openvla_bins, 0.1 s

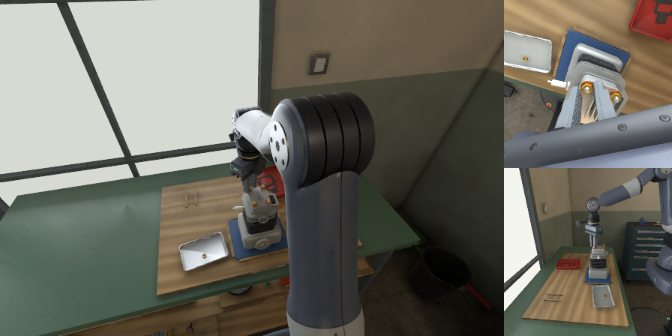R -6 56 733, 1 76 65, 62 -51 59, 21. Base. Camera 758, 0 -76 -65

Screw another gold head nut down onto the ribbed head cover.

128 126 126 128 92 99 63 128 128 128
